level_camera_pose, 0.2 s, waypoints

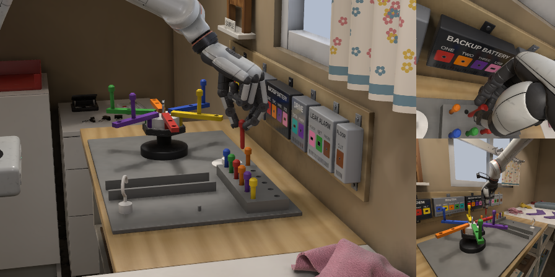R 78 424 1609, 1 100 0, 97 -1 -26, 8, tips 22 52 177, 33 80 178, 9 83 178, -14 60 80, -31 60 73. Base. Camera 583, 0 28 96, 100 0 0
R520606652501600500597499474008t500500500i500500500m500500500r500500500l500500500 B500500500

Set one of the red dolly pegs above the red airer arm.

R510598656500600500599500487000t500510497i499495499m500495498r499502499l500500499
